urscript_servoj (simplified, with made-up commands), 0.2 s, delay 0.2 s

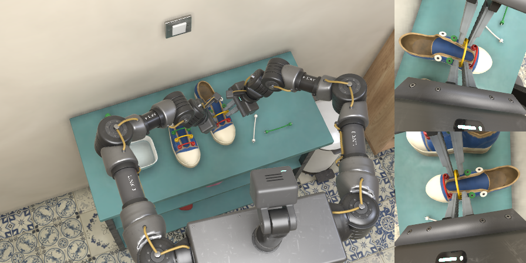R joints 82 24 -102 80 -49 10 41, 592 -87 884, 4 47 -88, 95 25 17, 10. L joints 84 13 -107 86 -41 -9 82, 578 -24 885, 22 -45 -87, -96 -24 -12, 10. Torso joints 775. Base. Camera -175 261 2674, 37 -11 -92, -23 -97 3
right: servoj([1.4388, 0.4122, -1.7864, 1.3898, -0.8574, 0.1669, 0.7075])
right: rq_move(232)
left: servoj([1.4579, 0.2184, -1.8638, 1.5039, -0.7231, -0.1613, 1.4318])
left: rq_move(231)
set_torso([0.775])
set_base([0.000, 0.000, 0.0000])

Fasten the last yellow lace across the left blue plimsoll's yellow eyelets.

right: servoj([1.4076, 0.3808, -1.7988, 1.3232, -0.8395, 0.1773, 0.6763])
right: rq_move(254)
left: servoj([1.4244, 0.1899, -1.8759, 1.4304, -0.7048, -0.1454, 1.3946])
left: rq_move(255)
set_torso([0.774])
set_base([0.000, 0.000, -0.0002])
